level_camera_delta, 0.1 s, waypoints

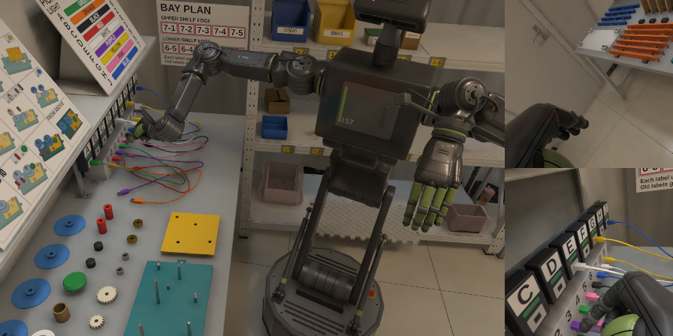R -365 741 1125, -74 67 3, -2 -7 100, 0, tips 15 38 124, 16 56 126, 6 43 75, -10 40 66, -21 39 60. L 354 516 598, 0 100 0, 44 0 90, 96, tips 15 12 123, 21 -106 124, 4 -106 125, -13 -107 122, -28 -104 102. Base. Camera 889, 3 60 80, 100 -6 0

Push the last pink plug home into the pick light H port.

R506507550499502502500t499504500i500495500m500500500r500500500l500500500 L500500500500500500500 B500500500
